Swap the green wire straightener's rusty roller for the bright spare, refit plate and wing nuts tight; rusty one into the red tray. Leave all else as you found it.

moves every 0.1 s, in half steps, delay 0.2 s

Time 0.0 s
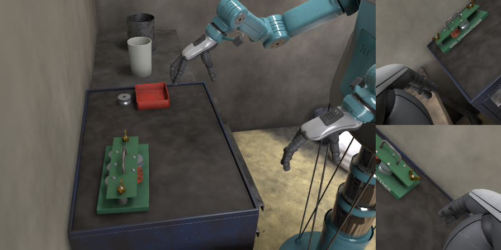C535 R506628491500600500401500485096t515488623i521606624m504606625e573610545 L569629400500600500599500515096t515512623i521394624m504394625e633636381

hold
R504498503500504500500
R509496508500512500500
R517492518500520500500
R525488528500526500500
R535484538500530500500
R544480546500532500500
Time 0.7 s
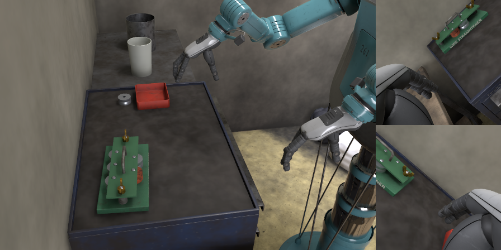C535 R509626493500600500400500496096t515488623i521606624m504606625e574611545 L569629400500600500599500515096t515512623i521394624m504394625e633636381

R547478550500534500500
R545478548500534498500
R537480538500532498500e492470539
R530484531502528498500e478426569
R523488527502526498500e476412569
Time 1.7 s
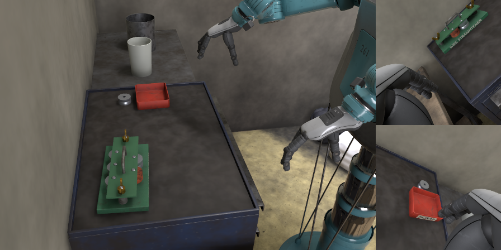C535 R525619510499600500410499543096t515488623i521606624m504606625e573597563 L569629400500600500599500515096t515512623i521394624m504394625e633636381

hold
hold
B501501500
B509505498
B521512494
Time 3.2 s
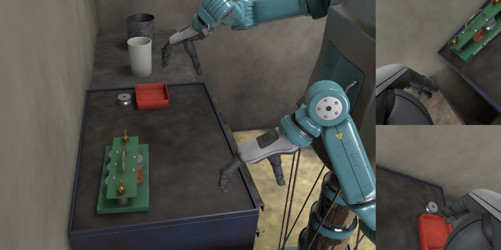C535 R496619495501600500412500548096t515488623i521606624m504606625e548596546 L534630383501600500600499509096t515512623i521394624m504394625e598636361

hold
hold
hold
hold
hold
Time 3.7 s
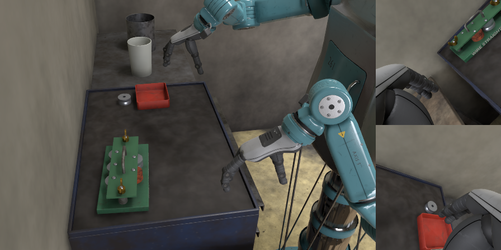C535 R498619496500600500412500548096t515488623i521606624m504606625e549596546 L536629384500600500600500509096t515512623i521394624m504394625e599636361

Li499500500m500508500
Li497500500m500530494
Li495500500m501553474
Li495500500m502551453
Lm501530457
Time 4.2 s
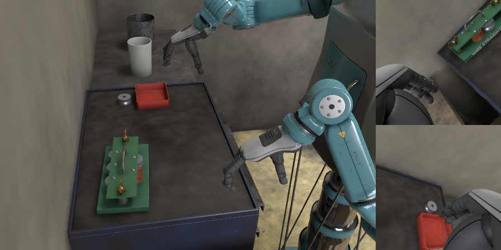C535 R498619496500600500412500548096t515488623i521606624m504606625e548596546 L536629384500600500600500509093t515512623i519394624m504415622e599636361

Lm501509476
Lm501501492
hold
hold
Lm500501499
Ri499500500m500493500
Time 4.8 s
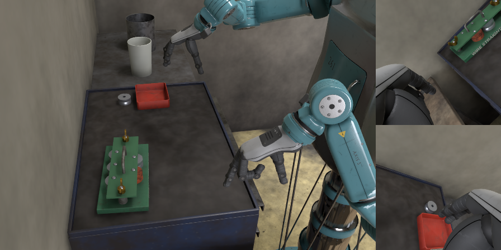C535 R498619496500600500412500548096t515488623i521606624m504606625e548596546 L536629384500600500600500509073t515512623i515395624m506456575e599636361

Ri497500500m500467494
Ri495500500m501445473
Ri495500500m502449457
Rm502472461
Rm501491478
Rm501497491
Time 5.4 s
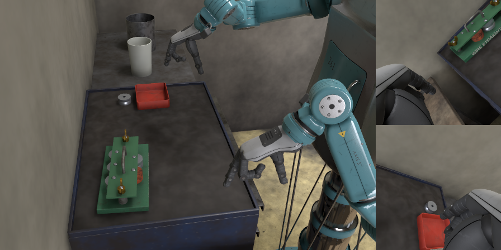C535 R498619496500600500412500548073t515488623i516605624m505547592e548596546 L536629384500600500600500509072t515512623i515395624m506457574e599636361

Rm500500494
hold
Rt500502501i500494502 Lt500498501i500506502
R496498497500494502500t500507502i500487502 L494498501500502502500t500493502i500513502
R493498494499486504500t500512501i500484501e502488511 L487494503502506502500t500488501i500516501e495492485
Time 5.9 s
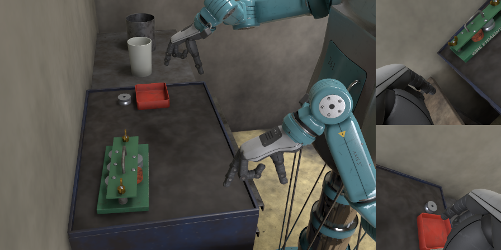C535 R498619496500600500412500548072t515488623i515605624m506544575e548596546 L536629384500600500600500509072t515512623i515395624m506457574e599636361

R490496490499480504500t500512501i500488500e501478516 L476490505501510504500t500488501i500512500e487482473
R485492485499478506500t500510500i500497500e500480512 L466488507501512506500t500490500i500503500e478476467
R478490477499474506500i500497500e497488504 L451484510501514506500i500503500e467472471
R473488472501472506500t500504499e496492499 L440478514501514506500e456472485
R466486467500470508500t500498500i500497500 L429474516503514507500t500498498
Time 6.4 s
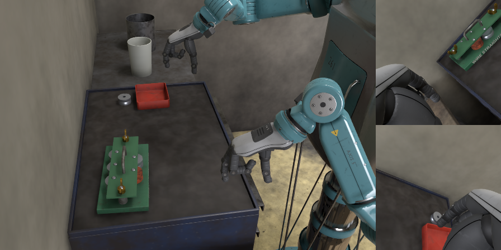C535 R495618493497600499406497535048t515503626i515589626m506544574e549593548 L530627385497600500600503502048t515497627i515411626m506457574e596633356

R460484463498468508500t501512500i501484499m500500498 L425472517503516507500t500498500i500507500
R457482459498466508500t500502500i499500500m500499500 L421470519502518509500t500501500i499500500
R456482456498464510500i500504500 L421470519502518511500t500499500i500501500
R456482454498464510500t500499499i500506500m500500501 L421470519502516511500t500498500i500497500
R454480456498464510500t500499500i500503500 L421470517502516509500
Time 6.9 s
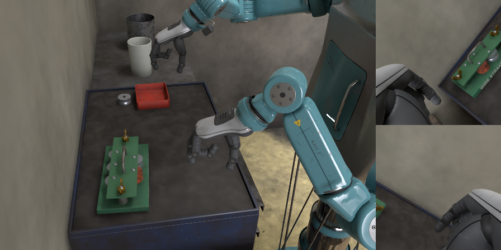C535 R485614484491600498401491507037t515509625i515581626m506543574e546591546 L510620390491600503599509487044t515495625i515416626m506457574e582626356

R455480458498464510500 L421470519502518509500
R457484459498464508500t500499500 L421472517502518511500
R461484461498466508500 L423472517502518511500
R464484466498466510500 L425472515502516509500
R469486471498468510500 L434474515502514509500
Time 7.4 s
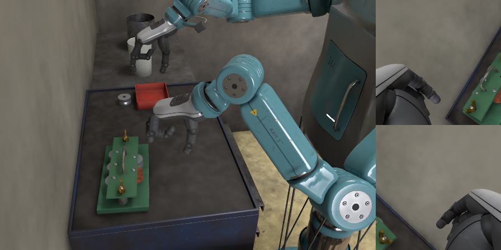C535 R473609472485599492405483474042t515507625i515586626m506544574e543589540 L489612394484599506595517472043t515493625i515414626m506457574e569617361

R472488476498470508500 L442478515500514508500
R478490479498472508500 L453484511500514508500
R483494482499474506500 L462486509503512507500
R488496487499478506500 L471490504503510507500
R491496492499480504500 L481492504501510506500
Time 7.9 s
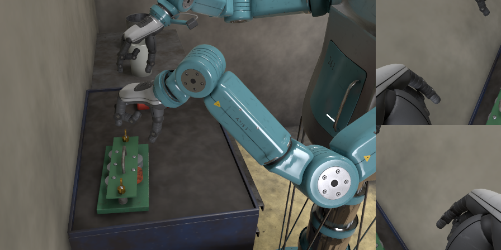C535 R466606465481597486417477450042t515507625i515586626m506544574e541587536 L474607398479597510589523460043t515493625i515414626m506457574e560608365

R495498497499488504500 L489496502
hold
R500502500500500500500
hold
hold
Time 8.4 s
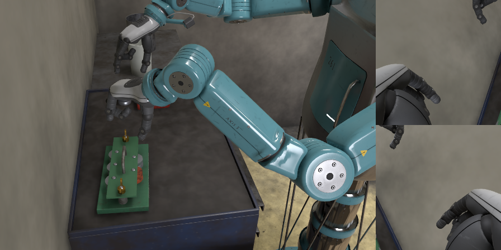C535 R464605463480597484424474441042t515507625i515586626m506544574e540587535 L470605399477597512586526455043t515493625i515414626m506457574e557605367

R500502500 L500502500
R500510500e499520494 L500512500e500512500
R500524500e498542491 L500524500e498526498
R500540500e498556491 L500538500e497538495
R498548500e497560493 L498548500e499544494
R498552498e497560493 L498552500e499548494
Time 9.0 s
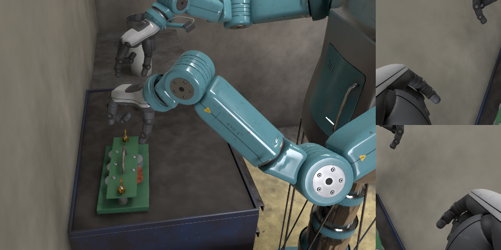C535 R464609463480597484424474441042t515507625i515586626m506544574e540591534 L470609399477597512586526455043t515493625i515414626m506457574e558608366

R500550500e497558495 L500550500500502500500e499548494
R500546500e496554497 L500546500e497546493
R500542500e495552497 L500544500e497544495
R500540500e495550497 L500540500e495542495
R500540500e495548497 L500540500e495542495
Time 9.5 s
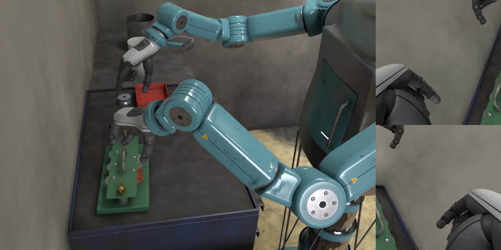C535 R464622463480597484424474441042t515507625i515586626m506544574e540606533 L470622399477597512585526455043t515493625i515414626m506457574e557620365

R500538500e494546499 L500538500e495542495
R500538500e494548499 L500538500e495542495
R500538500e494548499 L500538500e493542494
R500540500e494550499 L500540500e493544494
R500540500e493552496 L500540500e493546493
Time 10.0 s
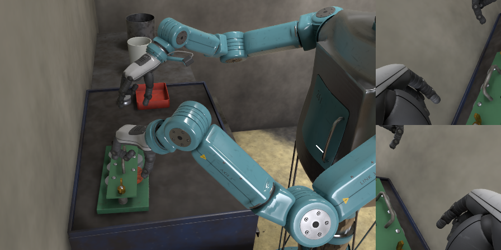C535 R464632463480597484424474441042t515507625i515586626m506544574e538619532 L469632399477597512585526455043t515493625i515414626m506457574e556631363

R500540500e493554496 L500540500e493546493
R500536500e493552496 L502534500e491542492
R502524500e491544496 L502524500e489536492
Re493526494 Le493518493
hold
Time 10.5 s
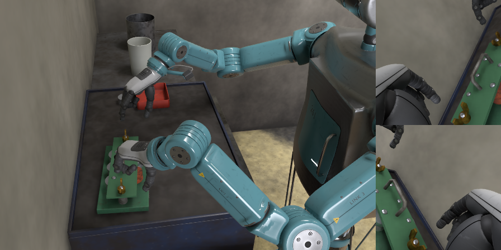C535 R464642463480597484424474441042t515507625i515586626m506544574e537633532 L470642399477597512585526455043t515493625i515414626m506457574e555643362

hold
hold
hold
hold
R497508495500506502500 L498506500502494502500
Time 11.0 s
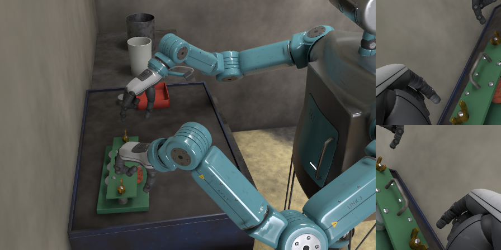C535 R464642463480597484424474441042t515507625i515586626m506544574e536636531 L470642399477597512585526455043t515493625i515414626m506457574e554645361

R492518490497512505500 L494512499503490505500
R487532483494514507500 L488522500503488505500
R482544480494516507500 L484530501503486507500
R483552484497512505500 L484540501503486507500
R490554490499508504500 L484546501503488505500
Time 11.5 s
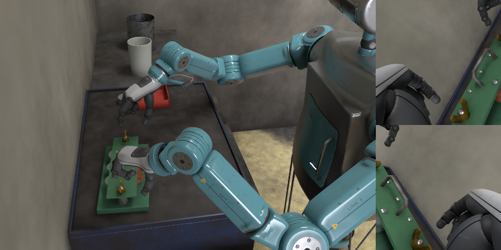C535 R462647461475595483420470448042t515507625i515586626m506544574e537639530 L468646399474596512588529461043t515493625i515414626m506457574e555648361

R497544495 L490546500502492502500
R500530498 L496540501
R510514492 L500530500
R521506486 L502520498
R531502488 L512512490
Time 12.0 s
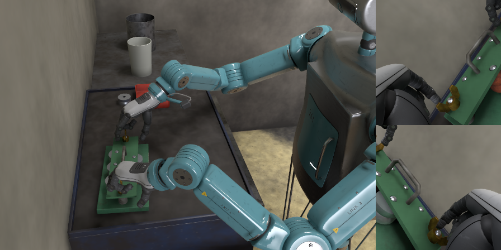C535 R460658459472595484418468452042t515507625i515586626m506544574e539646527 L465656399470595511589532468043t515493625i515414626m506457574e559654363

R535500497 L522504484
R535500509 L531500488
R531500517 L533500497
R520500514i501496500 L522498500
L510498500
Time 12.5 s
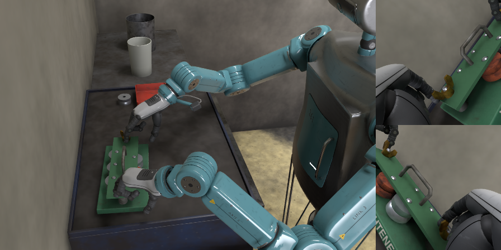C535 R467658458472595484418468452044t515507625i514589625m506544574e542649529 L470658397470595511589532468044t515493625i515413625m506457574e563657361

Ri501494500
Li501503500
Ri500494500 L502500500i501504500
R502500509 L509500504
R507498524i500494500 L520498512i500504500
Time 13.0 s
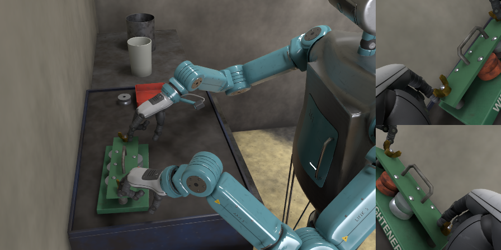C535 R469658459472595484418468452043t515507625i516588625m506544574e543649531 L472658397470595511589532469044t515493625i515412625m506457574e564658360

R501498537 L523498527
R483498543 L516498544
R464500536i499495500 L498500551i501504501
R451500519i498497500 L474500546
R450500494i498500500 L458500528
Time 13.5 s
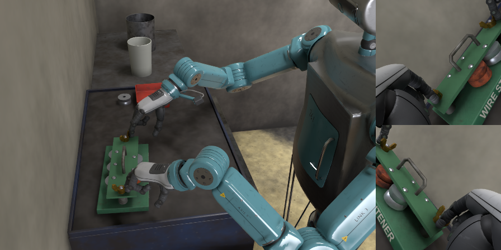C535 R468658465472595484419468451041t515507625i517583625m506544574e544649535 L475658402470595511589532469042t515493625i514415625m506457574e565659361

R459500469i498503500 L449500502i502498500
R483500454i499505501 L456500477i501495500
R508500451i499507501 L472500458i500493500
R530500461i500507500 L496500450i499493499
R546500477i501506500 L520500451i498493499
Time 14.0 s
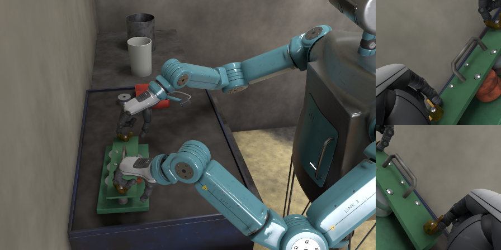C535 R460658461472595484418468452040t515507625i514581626m506544574e540646529 L465658404470595511589532468040t515492625i517419626m506457574e559656366

R549500498i502504499 L539500467i498496499
R544500523 L549500488
R526500542i502497500 L546500515i499502500
R500500549i502494501 L533500537i499505501
R474500546i499491501 L512500549i500507501
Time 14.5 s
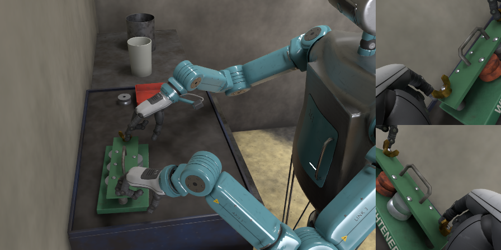C535 R469658460472595484418468452046t515507625i515593625m506544574e543649531 L472658397469595511589533468046t515493625i515407624m506457574e564657360

R454500538i496491500 L489500555i502507501
R443506521i494494500 L467502542i503505501
R450506486i496501499 L451504521
R474502458i497502500 L453502488i502497500
R498498449i498504500 L464500464i501495500
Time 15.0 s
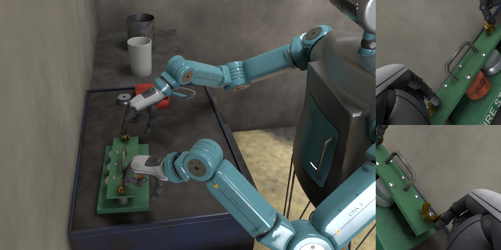C535 R461657466472595484419468452040t515507625i516581626m506544574e543647534 L471658407470595511589532469040t515493625i515419626m506457574e562658365

R521498455i499506500 L483500454i500494500
R539500469i500506500e506510499 L506500450i499493499
R549500490i501505500e514512519 L529500459i498495499
R550500514i502502500 L548500477
R536500534i503498500 L551498502i498501500
